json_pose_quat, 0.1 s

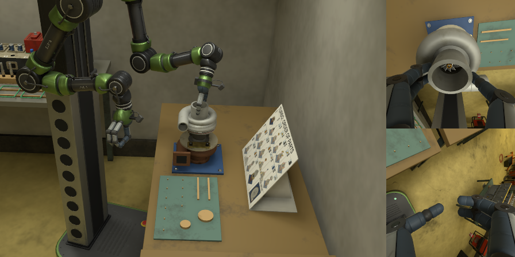R 225 -303 267, 3 -63 -78, -17 -77 62, 23, tips 0 -20 130, 12 20 131, -12 19 131. L 435 84 273, -12 0 -99, 9 -100 -1, 66, tips 0 42 145, 12 -41 147, -12 -41 147. Base. Camera 813 -1506 1184, -21 82 -53, 96 27 4
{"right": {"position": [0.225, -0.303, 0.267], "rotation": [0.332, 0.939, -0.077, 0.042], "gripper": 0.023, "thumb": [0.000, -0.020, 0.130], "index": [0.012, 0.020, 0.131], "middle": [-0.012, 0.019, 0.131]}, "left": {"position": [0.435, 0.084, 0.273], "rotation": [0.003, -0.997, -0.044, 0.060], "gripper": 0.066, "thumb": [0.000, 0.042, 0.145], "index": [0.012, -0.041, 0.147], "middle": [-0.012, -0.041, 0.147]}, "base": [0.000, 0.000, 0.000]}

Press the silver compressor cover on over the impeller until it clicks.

{"right": {"thumb": [0.000, -0.021, 0.129], "middle": [-0.012, 0.019, 0.130]}, "left": {"position": [0.435, 0.084, 0.264], "gripper": 0.052, "thumb": [0.000, 0.000, 0.130], "index": [0.012, -0.004, 0.137], "middle": [-0.012, -0.004, 0.136]}}
